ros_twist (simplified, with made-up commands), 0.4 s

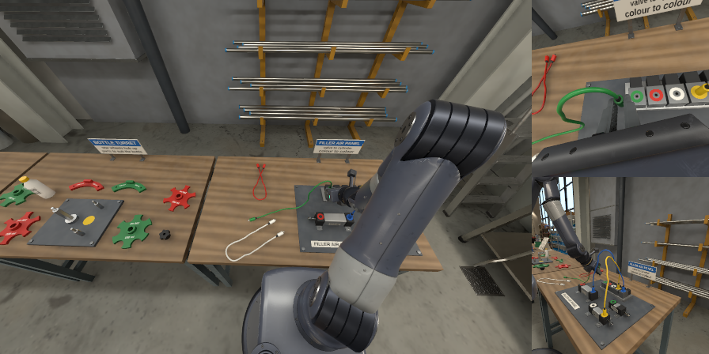R 502 -99 123, 69 15 -71, 24 -97 2, 13. Base. Head 4 50. Camera 18 158 767, 64 4 -77, 7 -100 0

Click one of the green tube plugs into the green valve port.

twist: {linear: {x: -0.008, y: -0.014, z: -0.031}, angular: {x: 0.04, y: 0.01, z: -0.06}}
gripper: {position: 0.000}
cmd_vel: {linear: {x: 0.000, y: 0.000}, angular: {z: 0.000}}
head: {pan: 0.00, tilt: 0.00}
